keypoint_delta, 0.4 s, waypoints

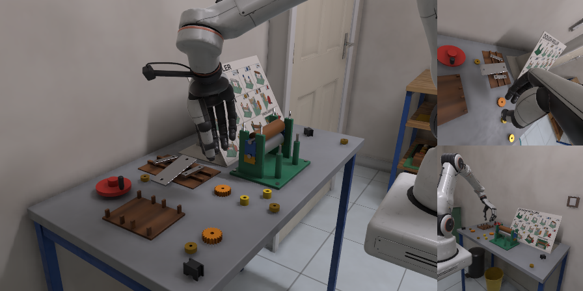R -20 354 841, 17 98 -14, -7 16 99, 28, tips 21 42 177, 30 91 178, 6 91 178, -18 92 173, -39 95 155. Base. Camera 496, 0 38 93, 100 -1 0

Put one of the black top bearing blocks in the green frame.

R500531351459507508497500513t500500500i500500500m500499500r500500500l500500500 B500500500
